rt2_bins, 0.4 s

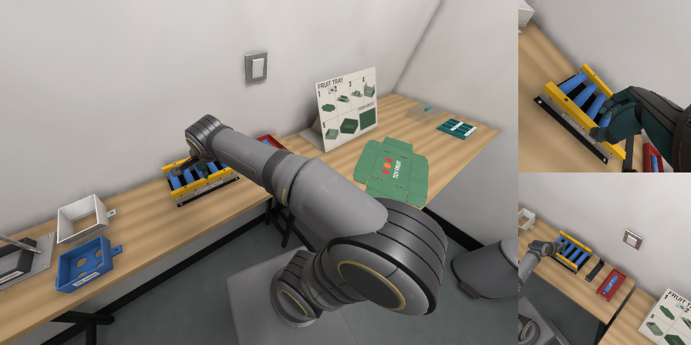R 412 166 99, 1 1 -100, 97 23 1, 27, tips 13 19 104, 18 59 105, 3 59 105. Camera 14 131 479, 64 -24 -73, -35 -94 0

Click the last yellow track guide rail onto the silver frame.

0 81 116 155 127 130 128 169 128 128 128 128 128 128 128 128 128
